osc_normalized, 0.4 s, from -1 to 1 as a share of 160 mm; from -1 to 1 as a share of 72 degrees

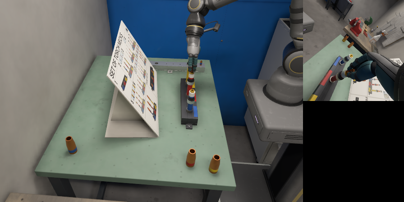R 422 0 170, 0 -1 -100, 18 98 -1, 1, tips 12 32 104, 21 46 106, 6 46 106. Base. Camera 506 747 627, 7 -76 -64, -100 -9 0

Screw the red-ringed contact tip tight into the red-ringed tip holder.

[-0.006, 0.000, -0.003, 0.000, -0.002, -0.641, 1.00, 0.005, 0.006, -0.005, 0.000, 0.000, 0.000, 0.000, 0.000, 0.000, 0.000, 0.000, 0.000]
